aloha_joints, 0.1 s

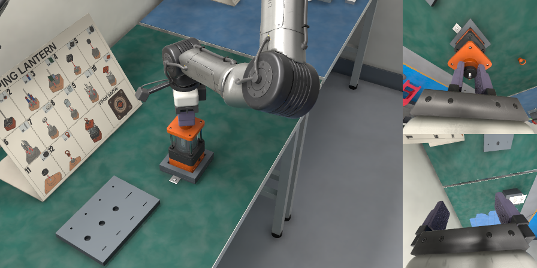R joints 47 17 -37 86 41 -115 38, 576 -150 389, 0 0 -100, 0 100 0, 94. L joints 57 24 -129 124 33 -72 -115, 187 97 172, 0 0 -100, -82 -57 0, 25. Torso joints 616. Base. Camera 1008 584 1046, -63 -34 -70, -47 88 -1
[1.001, 0.424, -2.244, 2.166, 0.575, -1.264, -2.003, 0.26, 0.825, 0.288, -0.652, 1.508, 0.722, -2.009, 0.671, 1.00, 0.616, 0.000, 0.000, 0.000]

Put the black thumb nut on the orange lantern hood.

[0.999, 0.424, -2.243, 2.163, 0.574, -1.263, -2.000, 0.43, 0.824, 0.288, -0.652, 1.508, 0.722, -2.009, 0.671, 1.00, 0.616, 0.000, 0.000, 0.000]
